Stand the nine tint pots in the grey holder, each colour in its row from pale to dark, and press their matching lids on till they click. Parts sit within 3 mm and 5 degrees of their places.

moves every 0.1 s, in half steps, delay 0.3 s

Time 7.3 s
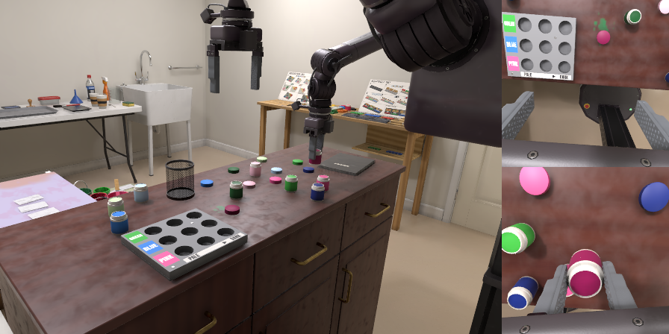C519 R556585529500600500558500582037e622483541 L493526454500600500571500571110e507445381

B499510511
R503498496 B498520522
B496531533
B495540544
R494496489 B493547552
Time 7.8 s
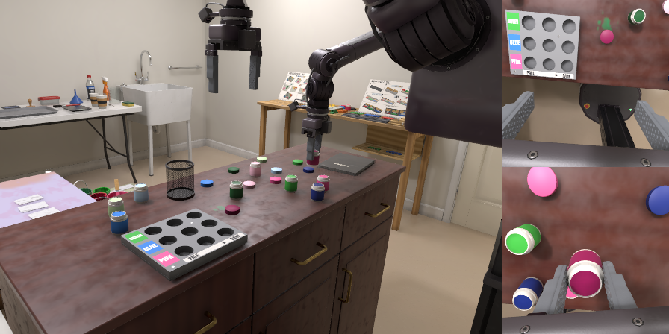C519 R552586527499600499556501583037e619483540 L492525451500600499569501572110e507445378

B492552558
B492555562
B492556563
B491555562
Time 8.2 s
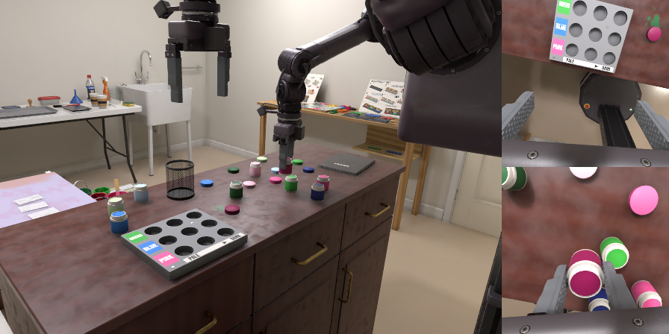C519 R525586500500600500543500590037e593483525 L476526416500600500558500581110e503445350

B491553559
B493548554
B494542547
B495534539
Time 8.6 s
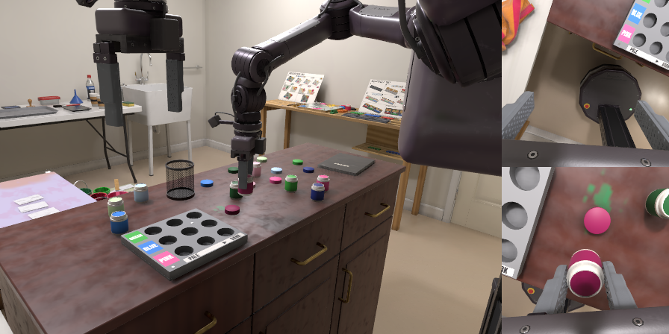C519 R497586460500600500525500597037e559483499 L465526368500600500541500591110e504445309

B497525528
B499514516
hold
hold
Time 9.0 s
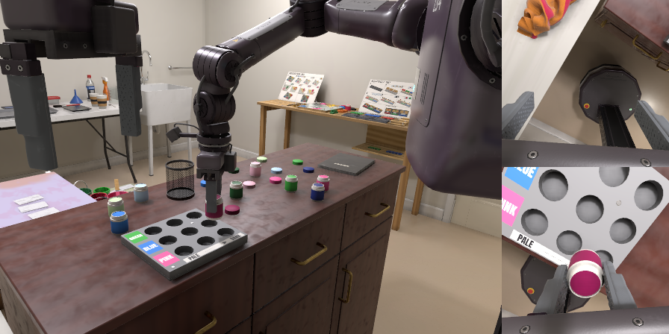C519 R483585431500600500512500599037e536483473 L463526335500600500529500596110e510444278

hold
hold
hold
hold
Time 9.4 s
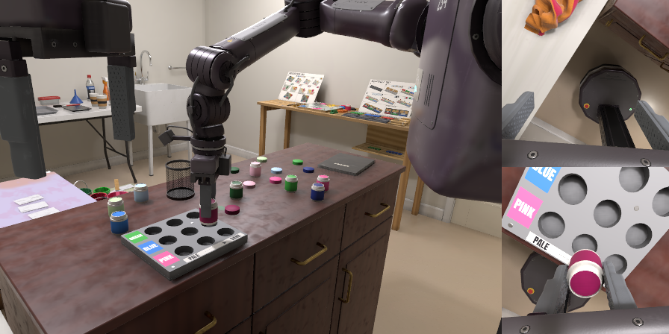C519 R481586426500600500510500600037e533483469 L463526329500600500527500596110e511444273

hold
hold
hold
hold
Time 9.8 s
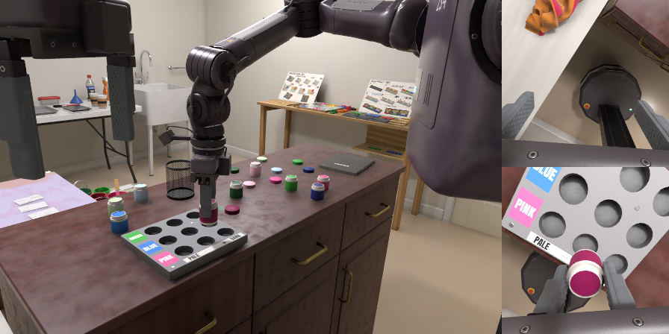C519 R481585425500600500510500600037e532483468 L463526329500600500527500596110e512445272

R515502515
R528508530
R535512538
R535516538
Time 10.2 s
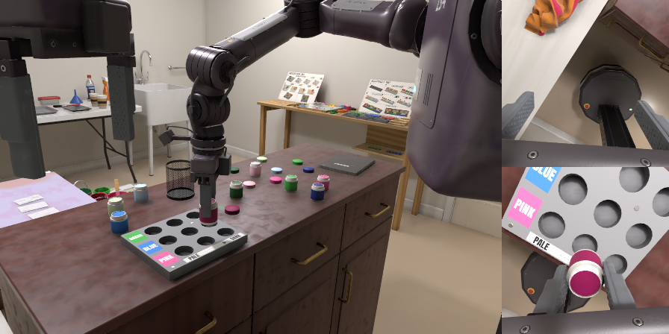C519 R481586426500600500510500600037e532483468 L463526329500600500527500596110e512445272

R528520532
R520522522
R510514512
R504504503502500500500
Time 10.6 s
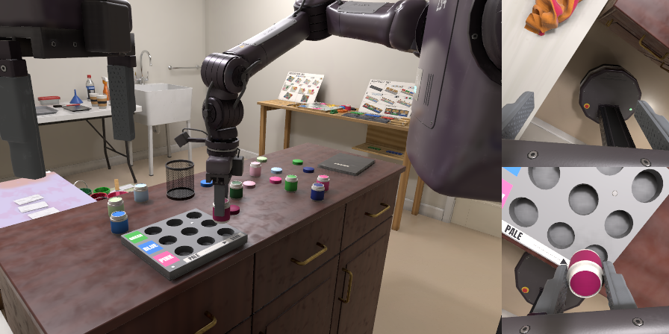C519 R488589434500600499510501600037e539484474 L463526329500600500527500596110e512445272

hold
hold
hold
hold
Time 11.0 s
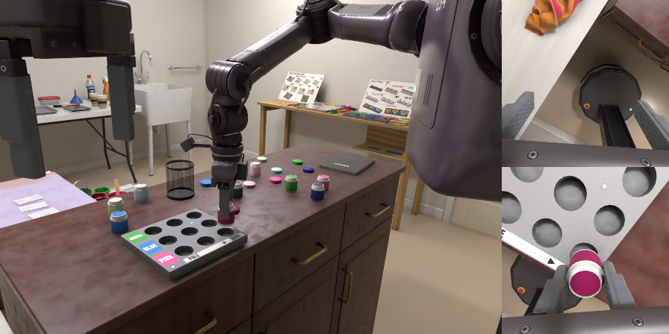C519 R489592436500600500510500600037e541486476 L463526330500600500527500596110e512445272

R500498500
hold
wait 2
R502512498
R503526496e487510491
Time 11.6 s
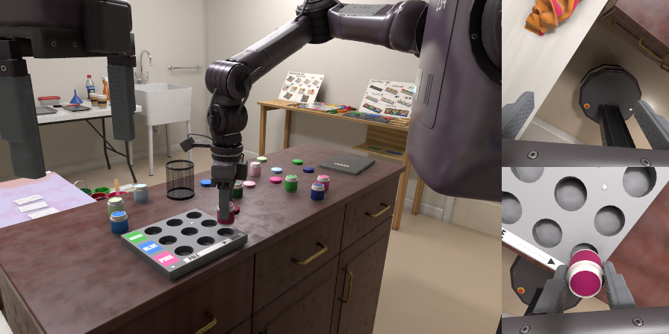C519 R489592436500600500510500600037e540486476 L463526329500600500527500596110e512445272

R503528496e487510491
R502520498
R502516500
R502516500
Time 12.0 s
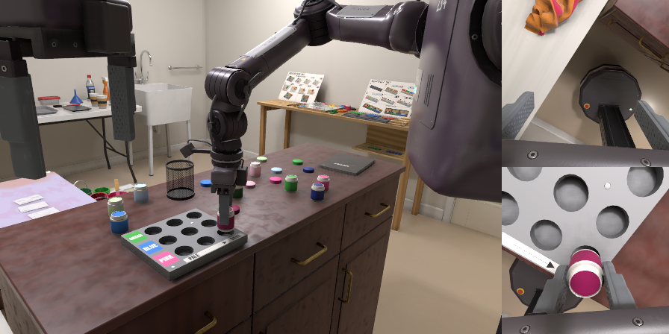C519 R489596436500600500510500600037e539487475 L463526329500600500527500596110e512445272

R502514500
R502510500
R502506500
hold
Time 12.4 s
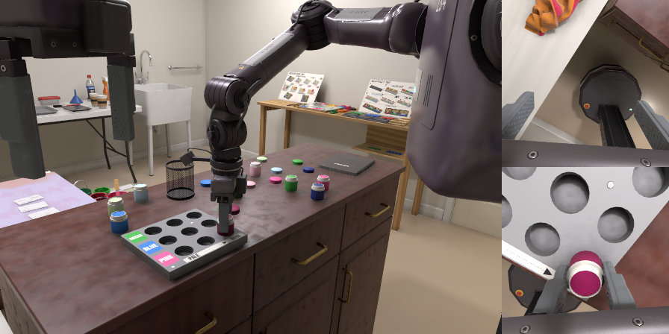C519 R489600436500600500510500600037e538489475 L463526329500600500527500596110e512445272

hold
R504498499500500500510
hold
R502498500
hold
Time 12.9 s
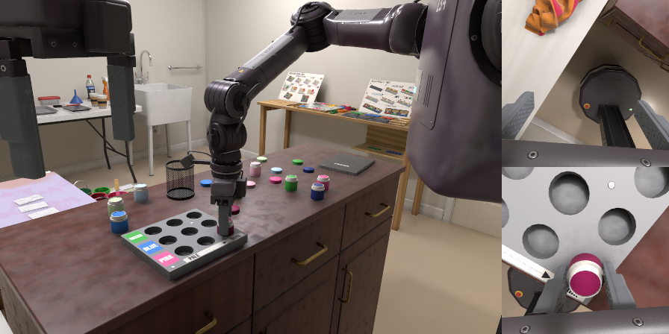C519 R489601436500600500510500600037e538490474 L463526329500600500527500596110e512445272

hold
hold
hold
hold
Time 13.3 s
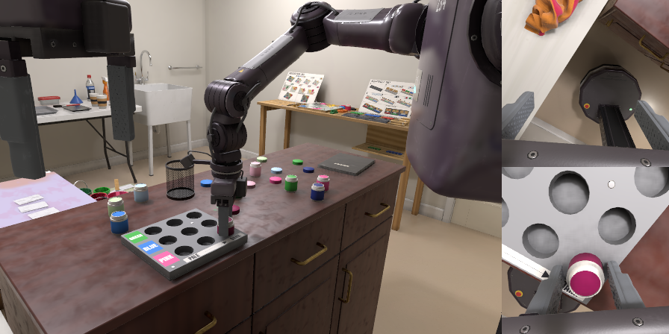C519 R489601436500600500510500600047e538490474 L463526329500600500527500596110e512445272

R502472500
R502444502500500500513
R503434513e516466509
R506442530e525468515
R507466557e532484521
R508490581e538492524
